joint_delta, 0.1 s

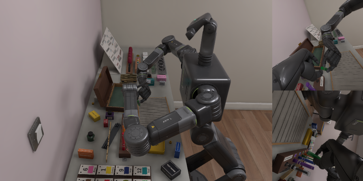R joints 63 77 -87 127 143 -38 -158, 309 -128 152, 54 69 -48, -78 62 0, 2, tips 16 36 124, 17 60 125, 7 45 63, -10 43 56, -22 42 51. L joints 76 28 -81 115 81 -44 24, 329 -104 200, -26 -33 -91, -40 89 -21, 11, tips 16 -28 124, 15 -65 125, 7 -43 74, -10 -40 66, -21 -39 59. Torso joints 312. Base. Camera 310 999 980, 1 -83 -56, -100 -2 2

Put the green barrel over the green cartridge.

R500500500500500500501498t503517494i502482493m500500500r500500500l500500500 L499502500501501500498501t500500500i500500500m500500500r500500500l500500499
